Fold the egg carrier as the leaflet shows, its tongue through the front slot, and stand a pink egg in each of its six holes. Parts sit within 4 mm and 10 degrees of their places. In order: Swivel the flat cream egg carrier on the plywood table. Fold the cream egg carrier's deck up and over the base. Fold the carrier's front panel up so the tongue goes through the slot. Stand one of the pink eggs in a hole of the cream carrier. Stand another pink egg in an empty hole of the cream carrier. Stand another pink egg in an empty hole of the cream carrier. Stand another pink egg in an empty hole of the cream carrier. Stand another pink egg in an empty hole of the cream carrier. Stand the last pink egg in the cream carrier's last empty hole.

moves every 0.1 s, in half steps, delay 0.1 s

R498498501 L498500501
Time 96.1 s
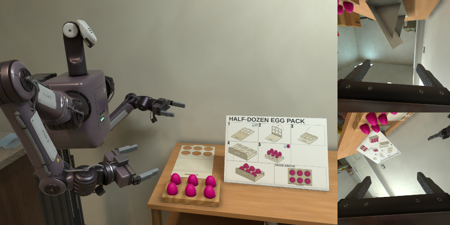C518 R479606459574507567440462570110e411528402 L511606588587507451549489586110e396639589

R498496501 L498496501
R498488501e500490500 L498488501e500490500
R498476501e502478499 L497476503e499476498
R497466500e500468497 L497468503e499466498
R496460501e500460500 L497460500e500460500
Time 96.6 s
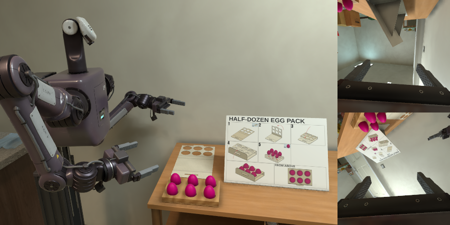C518 R479602459574507567440462570110e411525402 L511603588587507451549489586110e396636589

R497450503e498452504 L497450500e504460505
R498448501e498450507 L498448501e505460506
R498454501e498456501 L498456501e503460503
R498460501e499462498 L498460501e500460500
R498460501e500462500 L497460503e500460500
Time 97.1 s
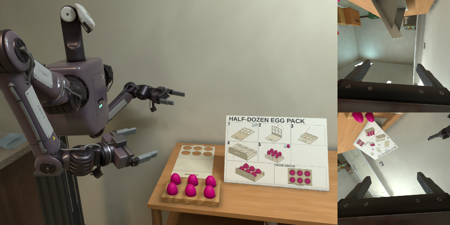C518 R479590459574507567440461570110e411513403 L511590588587507451549489586110e397625590

R497458500e500460500 L497458503e501460502
R497458503e500458500 L498458501e501460502
R497460503e502462499 L498460501e500460500
R498460501e500462500 L498460501e500460500
R498460501e499464498 L498462501e500460497
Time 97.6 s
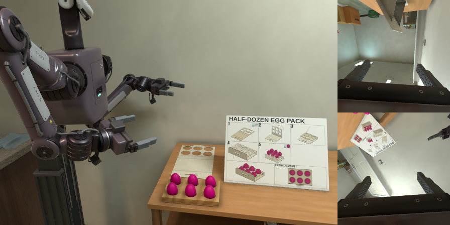C518 R479577459574507567440461570110e411499403 L511577588587507451549489586110e397612591

R498460501e500462497 L496460501e500460497
R496460501e502462499 L496460501e499460498
R496458501e500460500 L498458501e501460502
R498456501e500458500 L498456501e501460502
R498458501e500460500 L497458503e500460500
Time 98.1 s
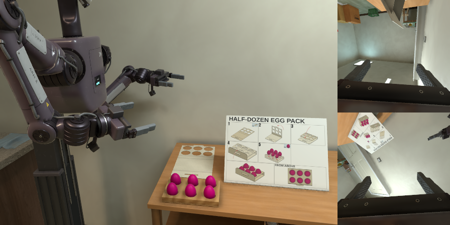C518 R479567459574507567440462570110e411490403 L511567588587507451549489586110e397603590

R497460503e500462500 L497462503e499460498
R497460503e500462500 L498460501e500460500
R498462501e500466497 L498462501e500460497
R498472501e502474490 L498472501e496460493
R497482500e502484493 L497484500e496472493
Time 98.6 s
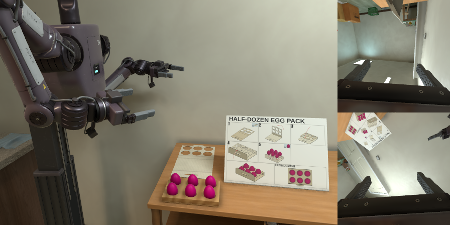C518 R479557459574507567440462570110e411479403 L511557588587507451549489586110e397591590

L497492500
hold
hold
hold
L497498503
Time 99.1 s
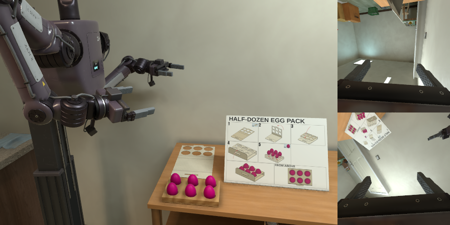C518 R479555459574507567440461570110e411477402 L511556588587507451549489586110e396588589

R497498503
L498498501498500501500
L500500500495500504500
L504502499491500505500
L507504496488498508500e503500503
L512506495484498512500e501498507
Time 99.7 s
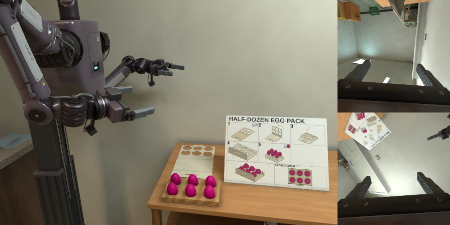C518 R479555459574507567440461570110e411477402 L512556587587508451549495587110e397588590

L513506494478498514500e504500510
L515508492473496518500e505500509
L516510488472496522500e508500509
L519514486469496525500e511500512
L522518483464494526500e509500513
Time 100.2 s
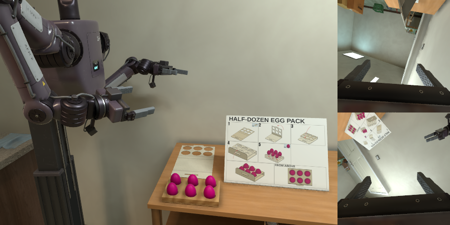C518 R479555459574507567440462570110e411477402 L516558585587511451546520587110e398588592

L524520482463492530500e510500515
L523522480460492533500e512500516
L523528477457490535500e512498516
L523532475455488540500e513498518
L522534473453486541500e514498519
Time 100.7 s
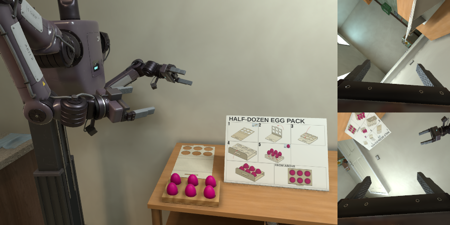C518 R479555459574507567440461570110e411477402 L523565579586519452527563573110e401588596

L520540472452484542500e514498519
L518544469452482545500e514496519
L515548468451480548500e514496519
L511552470451476548500e514496519
L506556468453474549500e513496521
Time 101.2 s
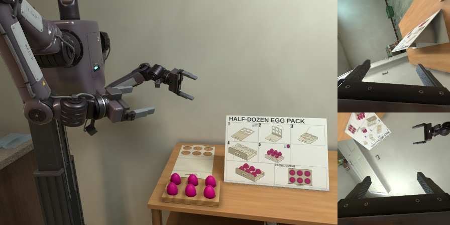C518 R479555459574507567440462570110e411477402 L530577570583533454484592537110e405587601

L502560469453470549500e514494522
L496564471456466550500e514494522
L492568473458464550500e516494521
L487570476461462550500e517492520
L483570480463458549500e514492519
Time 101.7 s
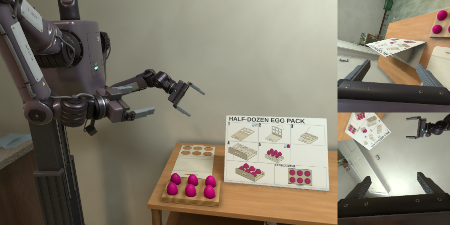C518 R479555459574507567440461570110e411477402 L530594561576552460439578485110e408585607

L477570483466456546500e514494519
L473570487470454542500e514494519
L469570492475454541500e513492518
L465568496478452538500e514492517
L463566500481452536500e512492516
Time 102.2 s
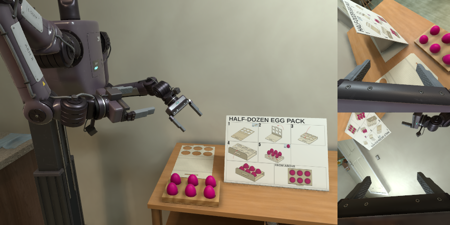C518 R479555459574507567440462570110e411477402 L524616556563573472433533434110e412583613

L461564505482452531500e510492515
L463558509485452529500e510492515
L460554511490454525500e509494513
L459550514492456521500e508494512
L461546516495458518500e506494510
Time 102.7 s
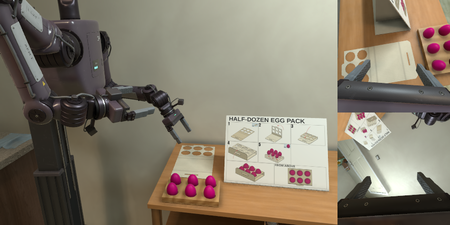C518 R479555459574507567440461570110e411477402 L515632558551585486461508408110e414581617

L464540516496462517500e507496508
L466534516498466513500e507496508
L469530516498468510500e505496506
L473526515499472508500e504496505
L476520515500478506500e504498505
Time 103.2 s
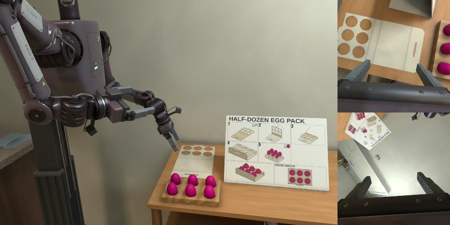C518 R479555459574507567440461570110e411477402 L505643562541591500496501400110e415579620

L479516513501482504500e503498503
L484512509500486503500e503500500
L490506506500492503500e503500500
L495502504e502502499
L498500501
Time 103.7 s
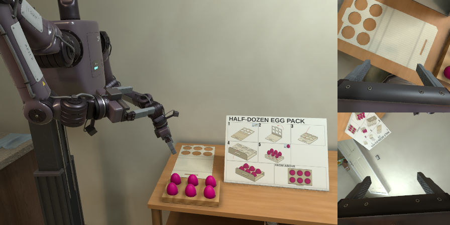C518 R479555459574507567440461570110e411477402 L500647564537593506512502401110e416578621

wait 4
L497498503
hold
hold
hold
B501500507
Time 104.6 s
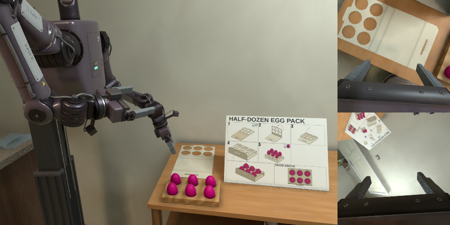C518 R479555459574507567440462570110e411477402 L500647565537593506512502401110e416578621

B502501519
B504502533
B505503545
B506504556
B507505565
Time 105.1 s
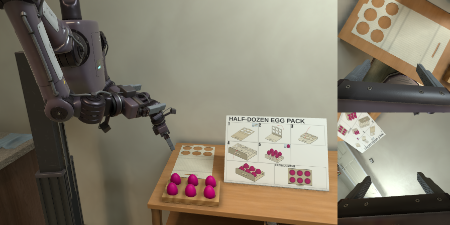C518 R488555469566507575432461563110e424477405 L497647577536593510523502403110e408578623

B508505570
L496498501 B508505572
B508505571
B507504567
B506504560
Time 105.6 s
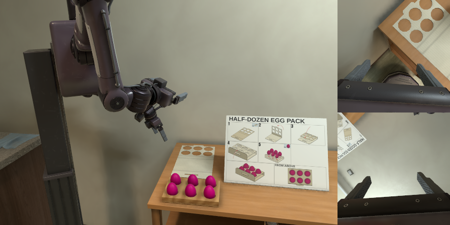C518 R504555502541507591417461540110e465477422 L481647607531593520550502414110e381578625

B506503551
B505503540
B503502527
B501501513
hold
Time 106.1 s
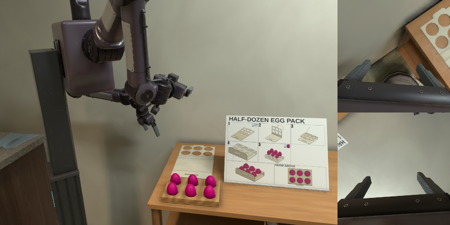C518 R508555517528507596412462529110e479477433 L471647619528593524561502421110e370578623

hold
hold
hold
hold
hold
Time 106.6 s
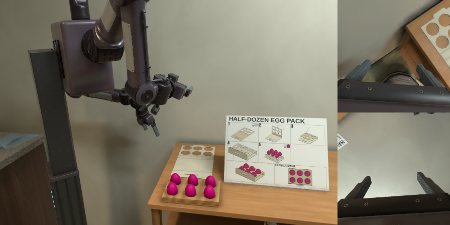C518 R508555517528507596412461529110e480477433 L471647618528593524561502421110e369578623

hold
hold
R506518500508498509471
R517538501516494518500
R526550499520492523500
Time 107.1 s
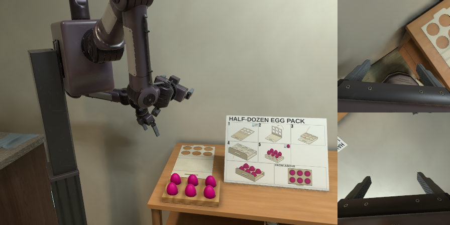C518 R509558517527504596414456526110e481480432 L471647618528593524561502421110e369578623

R528558499521492527500
R528560502521492530500
R527560503521490530500
R527560503519488528500
R528560505518488530500
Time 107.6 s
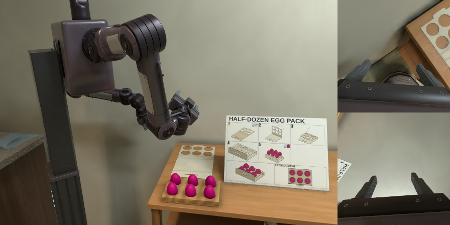C518 R518575517518490598428431507081e485508424 L471647618528593524561502421110e369578623

R528560505516488531500
R527560506516488531500
R525560507515488532500
R525560507512486532500
R525556510509486532500
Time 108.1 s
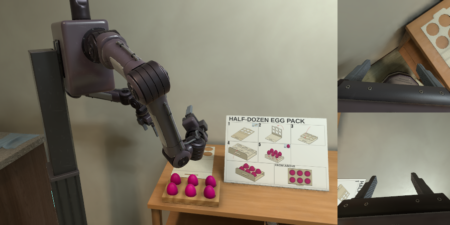C518 R526592519510479597452413486081e487536428 L471647618528593524561502421110e369578623

R523554511506486534500
R520554514502486536500
R519552518501488534500
R518548521499488535500
R515544524496488535500
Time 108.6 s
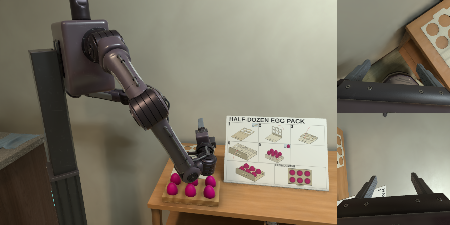C518 R533608523505477597485404478081e485557437 L471647618528593524561502421110e369578623

R512538526491490535500
R508536527488492535500
R505532527485496534500
R502528530482496534500
R501524531481498533500
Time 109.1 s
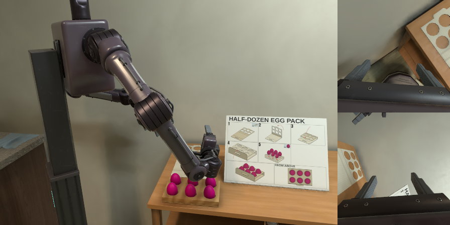C518 R536618530503488599521403488081e487560443 L471647618528593524561502421110e369578623

R499522533480500531500
R498518534478502530500
R495516534477502528500
R492514533475504530500
R491512535475506530500
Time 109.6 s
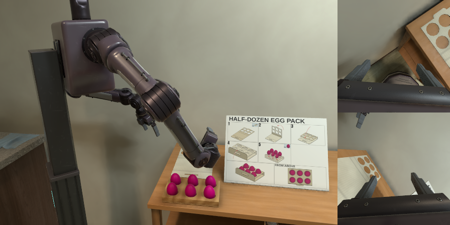C518 R536624540504509599549413506081e493553441 L471647618528593524561502421110e369578623

R491510535476508527500
R489508536476508527500
R488508535476510527500
R488508535476512527500
R488508535474512525500e518490511
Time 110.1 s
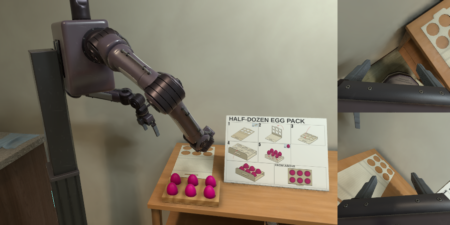C518 R533628550507536593573435520081e497547441 L471647618528593524561502421110e369578623

R488508537474512525500
R486508539476514524500
R485508537476516524500
R485510537476518524500
R485512537477518523500
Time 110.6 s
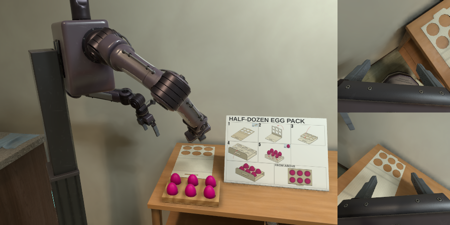C518 R530630560508557582587457522081e500547444 L471647618528593524562502421110e369578623

R483514539477518523500
R483516539477520523500
R485520540477522523500
R486526544479522521500
R486534547480524520500
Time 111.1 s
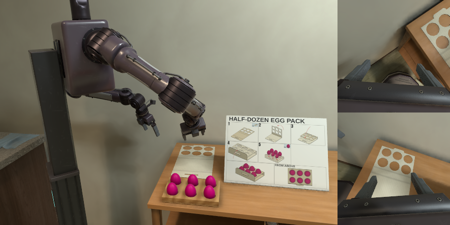C518 R526635571508575566598481510081e505552455 L471647618528593524561502421110e369578623

R484540549482526519500
R485548550485528519500e506532583
R487554549486528518500
R489552545489524512500
R492546536492518507500
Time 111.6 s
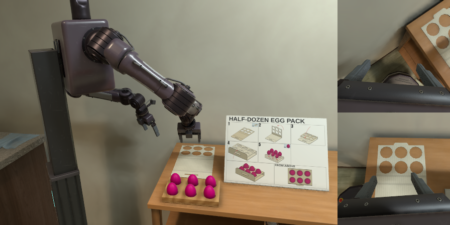C518 R523649585508585551599498486081e507562476 L471647619528593524561502421110e369578623

R495526518495510504500
R497506503
hold
hold
hold
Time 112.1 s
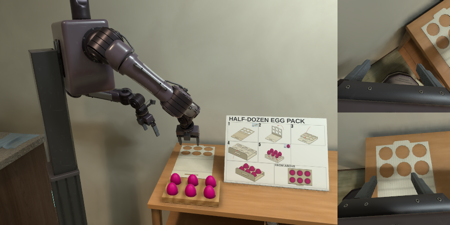C518 R522654588509587548598501480081e505565484 L471647618528593524561502421110e369578623

hold
hold
R499496498
hold
hold
hold
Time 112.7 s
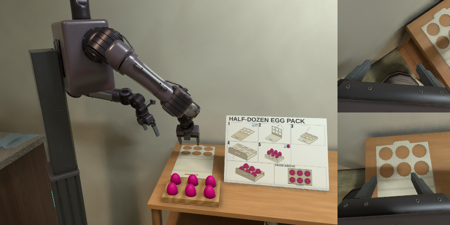C518 R522653589509587548598500480081e505565484 L471647619528593524562502421110e369578623

R502516511
R505536524
R508554533
R510560536500502497500
R505552524
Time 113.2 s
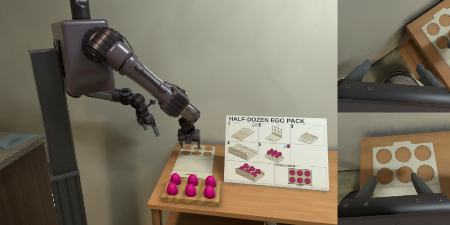C518 R524665596510587548598500480081e501569496 L471647619528593524562502421110e369578623

R502538509
R500520500
hold
hold
hold
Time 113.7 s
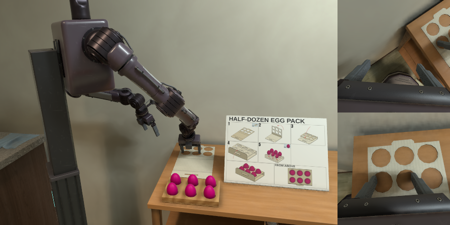C518 R525670597511587549598500479081e499570501 L471647618528593524561502421110e369578623

R499500496500500500512
hold
R497498497
hold
hold
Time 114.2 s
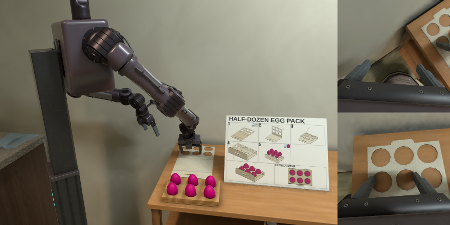C518 R525670597510587549598500479091e499570500 L471647619528593524561502421110e369578623

R496496498
R486496499500494500500
R475496498500488500500
R463498500500480500500
R455498500500476500500
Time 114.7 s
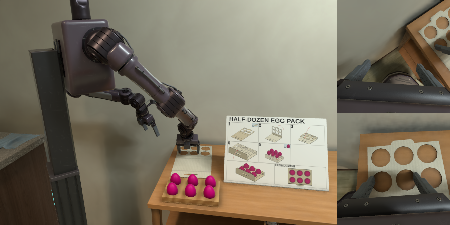C518 R520670597506587549599500488092e499570499 L471647619528593524562502421110e369578623

R453496501500474500500
R455498497500474500500e510492505
R456498496500474500500
R458498494500474500500
R459498496500474500500
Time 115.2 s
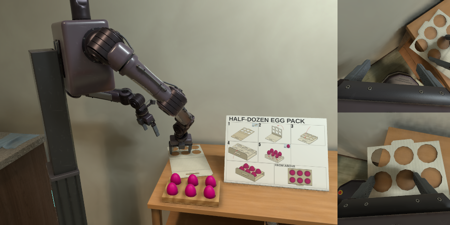C518 R508669597495587549599500511092e501569499 L471647619528593524562502421110e369578623

R462500493500474500500
R464498492500472500500
R468498491500472500500
R470498489500474500500
R471498491500474500500
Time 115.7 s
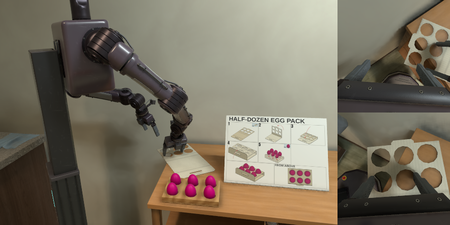C518 R499669595482587546593500536092e502568500 L471647619528593524561502421110e369578623

R475498490500474500500
R479498489500474500500
R480500486500474500500
R484498488500476500500
R489498491500484500500
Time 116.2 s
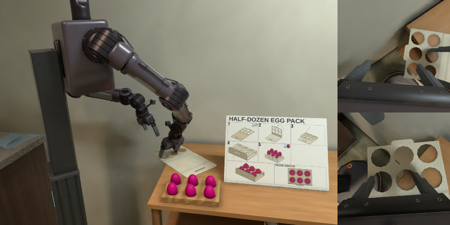C518 R493669593472587540581500558092e503566503 L471647619528593524561502421110e369578623

hold
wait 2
R499498498500500500490 L499498498500500500460
R499498498500500500490 L499498498500500500460
R499498498500500500490 L500498497500500500460
hold
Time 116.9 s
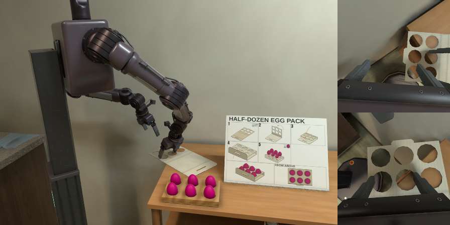C518 R492669592469587539578500562092e503565504 L471647619528593524562502421110e369578623

R500498497500500500490 L499500498500500500460
R500498497500500500492 L499500498500500500460
L497498497500500500466
hold
hold
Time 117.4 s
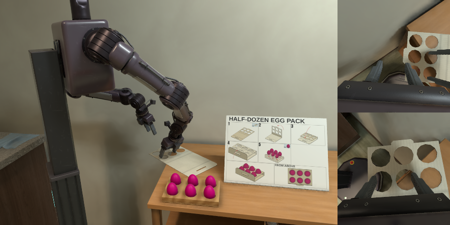C518 R492669592469587539578500562081e503565504 L471647619528593524562502421041e369578622

L500500497
hold
hold
R497490497 L499502498
R497474497 L499512496
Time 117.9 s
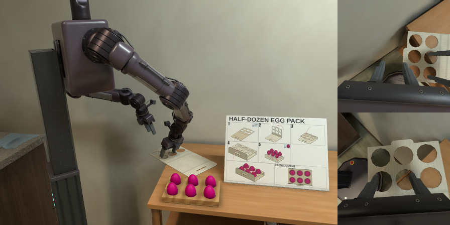C518 R492669592469587539578500562074e504565504 L471647619528593524562502421041e369578623

R509460492 L503528500
R525454480 L509544511502498499500
R542462466 L513548515
R558476454499500498500e525472470 L513544512
R564486449e521472476 L508530506
